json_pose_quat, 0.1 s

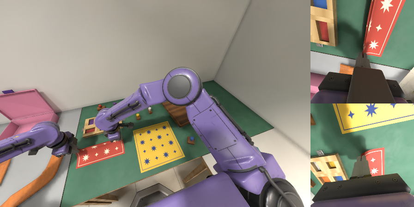R 451 85 55, 8 -1 -100, -100 1 -8, 2. L 452 308 55, 7 1 -100, -100 1 -7, 2. Base. Camera 127 -25 618, 66 -22 -72, -32 -95 0
{"right": {"position": [0.451, 0.085, 0.055], "rotation": [0.027, -0.704, 0.709, -0.031], "gripper": 0.002}, "left": {"position": [0.452, 0.308, 0.055], "rotation": [0.025, -0.704, 0.709, -0.022], "gripper": 0.002}, "base": [0.000, 0.000, 0.000]}

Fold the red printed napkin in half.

{"right": {"position": [0.470, 0.085, 0.032], "rotation": [0.100, -0.697, 0.702, -0.104], "gripper": 0.005}, "left": {"position": [0.472, 0.306, 0.031], "rotation": [0.098, -0.698, 0.702, -0.099], "gripper": 0.005}}
